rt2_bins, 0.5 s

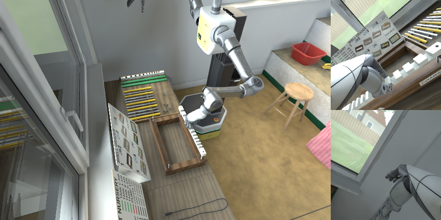R 589 -352 493, 43 0 -90, 89 -15 43, 104, tips 9 -10 133, 25 112 135, 7 113 135, -11 113 131. L 472 676 137, 2 2 -100, -100 -1 -2, 7, tips 16 -35 134, 17 -68 135, 7 -48 67, -11 -47 60. Base. Camera 846 1366 1101, -20 -66 -73, -96 28 0

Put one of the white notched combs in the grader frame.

0 128 128 128 128 128 128 0 128 128 128 128 128 128 128 128 128 128 128 128 128 128 123 128 128 128 255 128 128 128 128 128 128 128 128 128 128 128 128 128 128 128
